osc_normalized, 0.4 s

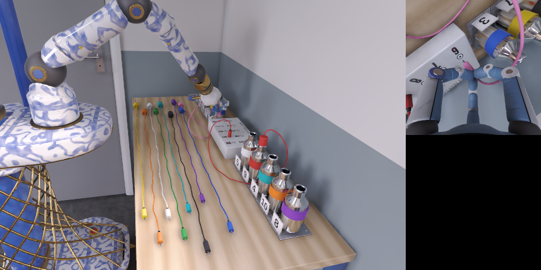R 690 140 111, 54 33 -77, 64 43 64, 1, tips 0 -7 131, 9 4 132, -8 4 133. Base. Camera 316 -892 559, 25 85 -47, 97 -25 6

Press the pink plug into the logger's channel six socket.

[0.011, -0.008, -0.040, 0.050, 0.100, 0.002, 1.00, 0.000, 0.000, 0.000, 0.000, 0.000, 0.000, 0.000, 0.000, 0.000, 0.000, 0.000, 0.000]
